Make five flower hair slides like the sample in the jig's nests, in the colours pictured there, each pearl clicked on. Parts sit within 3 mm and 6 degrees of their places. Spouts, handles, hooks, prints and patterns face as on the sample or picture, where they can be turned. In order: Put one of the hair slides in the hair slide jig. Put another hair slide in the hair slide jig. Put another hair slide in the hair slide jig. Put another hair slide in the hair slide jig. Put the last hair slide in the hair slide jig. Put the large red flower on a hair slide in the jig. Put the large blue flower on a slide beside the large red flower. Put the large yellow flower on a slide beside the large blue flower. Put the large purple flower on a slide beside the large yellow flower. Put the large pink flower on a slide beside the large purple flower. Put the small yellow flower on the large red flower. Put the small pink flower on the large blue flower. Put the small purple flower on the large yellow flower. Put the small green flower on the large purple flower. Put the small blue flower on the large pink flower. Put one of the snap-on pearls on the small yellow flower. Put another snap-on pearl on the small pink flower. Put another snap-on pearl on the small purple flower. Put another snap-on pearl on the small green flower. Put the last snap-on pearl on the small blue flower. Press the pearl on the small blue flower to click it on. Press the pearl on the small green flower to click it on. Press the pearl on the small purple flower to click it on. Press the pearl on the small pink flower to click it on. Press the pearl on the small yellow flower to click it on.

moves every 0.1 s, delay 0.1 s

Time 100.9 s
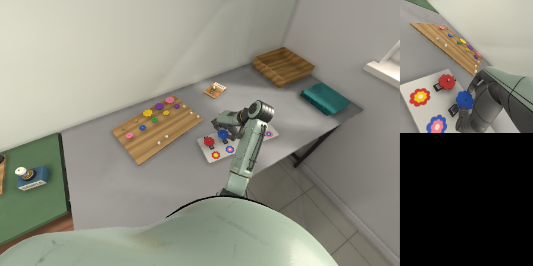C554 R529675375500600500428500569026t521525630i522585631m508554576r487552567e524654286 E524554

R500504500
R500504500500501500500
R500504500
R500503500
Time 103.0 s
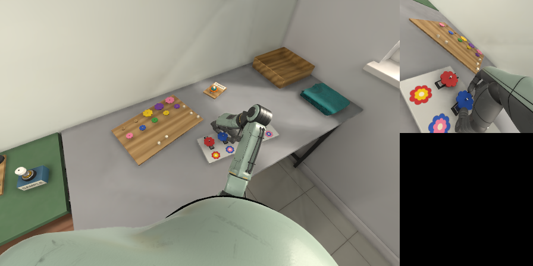C554 R529679375500600500428500570029t522523629i522589631m508551585r487551574e523655285 E524554

R500494500i500499500m500501504r500498505
R500491500
R500488500t499497503i499502503
R496486501i499503503
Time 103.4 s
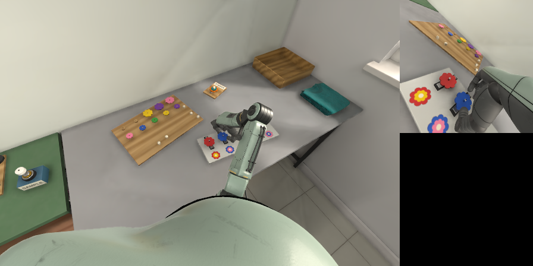C554 R529677375500600500428500570028t522523629i522589631m508552589r487548579e523655285 E524554

R491486503
R480487508500499500500
R470489513500498500500
R461492516500497500500
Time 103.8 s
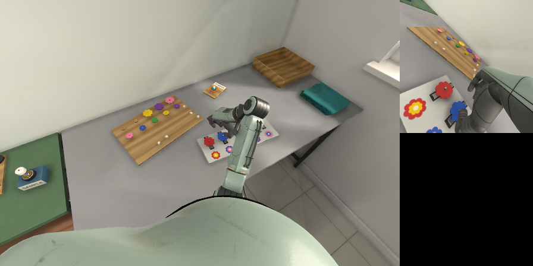C554 R522670377500600500428500569032t521520632i521592634m508553589r487548579e522653288 E524554

R454494518500496500500
R451496519500496500500
R450498519500497501500
R450500520501497501500
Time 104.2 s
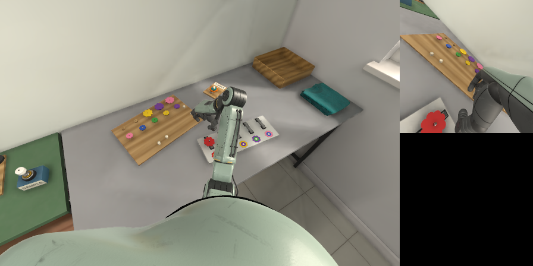C554 R502668385501600499424501565033t521520632i521592634m508553589r487548579e516651295 E524554

R451501520501496500500
R451502519501497501500
R451502520501497501500
R451503519501497500500
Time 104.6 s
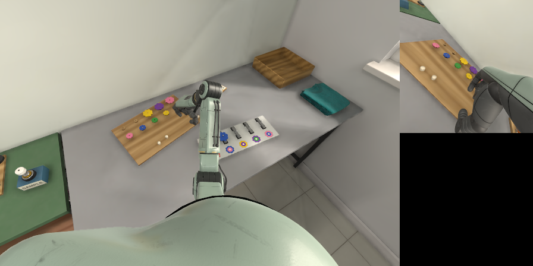C554 R481669394500600499421501561033t521520632i521592634m508553589r487548579e507647301 E524554

R451503519501496500500
R451505520501496501500
R451505520501497501500
R452506519501497501500
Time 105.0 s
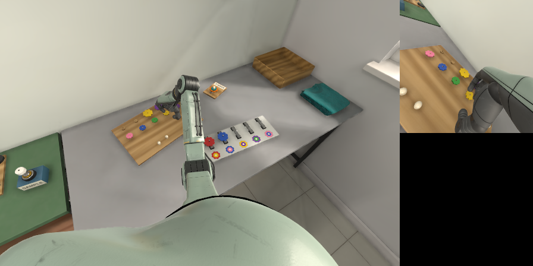C554 R462670402501600499418501557033t521520632i521592634m508553589r487548579e498641309 E524554

R453506519501497501500
R459506517501497500500
R466506514501498500500
R474506511501498501500
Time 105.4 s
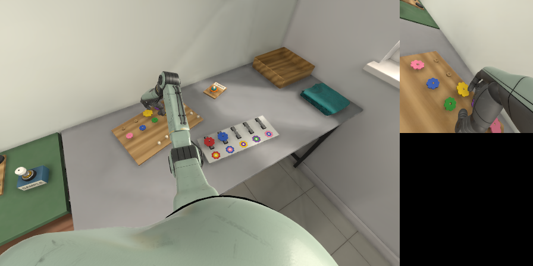C554 R439673411501600499415501553033t521520632i521592634m508553589r487548580e488632317 E524554

R481505508
R489503505
R494502503
R497502502
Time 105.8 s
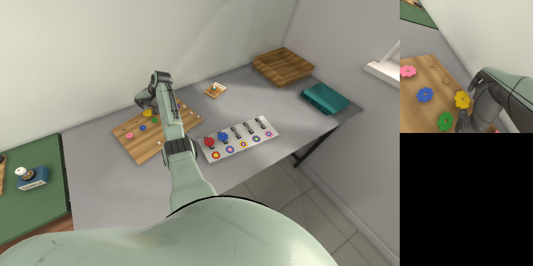C554 R432675414500600499414501551033t521520632i521592634m508553589r487548579e483626320 E524554

hold
hold
hold
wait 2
R501501500
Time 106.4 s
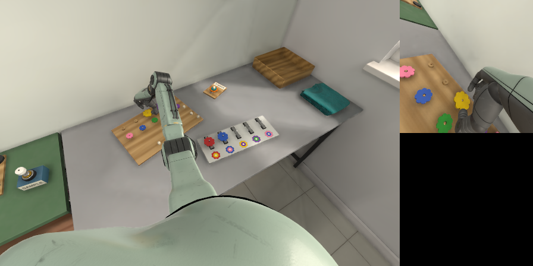C554 R431675414500600500414500551033t521520632i521592634m508553589r487548580e483626321 E524554

hold
hold
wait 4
R499502500500499500500
R498504501500498500500
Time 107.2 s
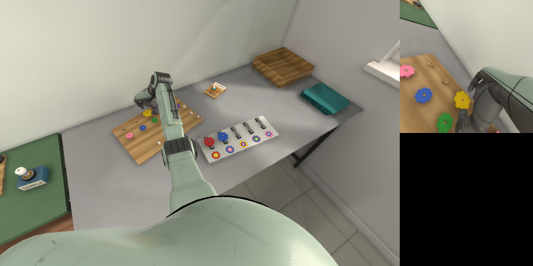C554 R431676414500600500414500551033t521520632i521592634m508553589r487548579e483626320 E524554

R498506501
R498506501
R499506500
R500506500
